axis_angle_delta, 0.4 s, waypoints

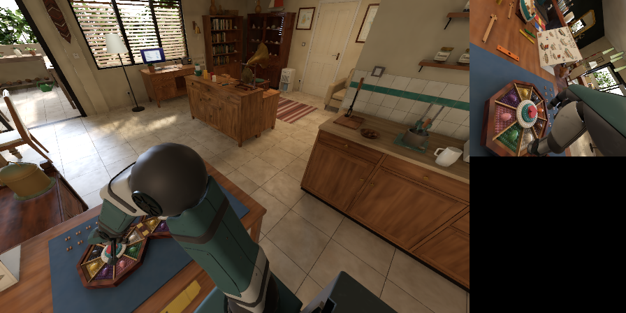R 521 214 1024, 20 -19 -96, 71 71 1, 47, tips 15 4 125, 15 89 125, 6 44 74. Base. Camera 1 112 1650, 57 -55 -61, -70 -72 0

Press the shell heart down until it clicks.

position: -1.5 -0.7 1.2; rotation: 0.07 0.74 -0.67 0.8; thumb: 0.0 0.0 0.0; index: 0.0 0.1 0.0; middle: 0.0 0.0 -0.1
base: 0.0 0.0 0.0
